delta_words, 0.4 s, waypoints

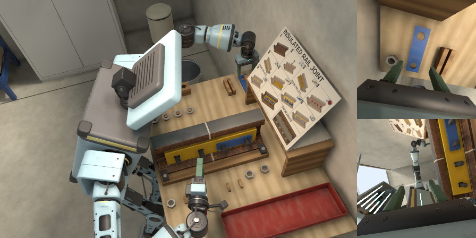R -38 996 536, 9 1 100, 0 100 -1, 63. L 220 1224 1210, 0 100 -1, -97 0 -23, 68. Base. Camera 1316, -9 79 60, 99 12 0

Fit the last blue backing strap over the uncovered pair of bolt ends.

R right 0 tipaway 0 L right 6 down 80 near 3 cw 1 B500500500
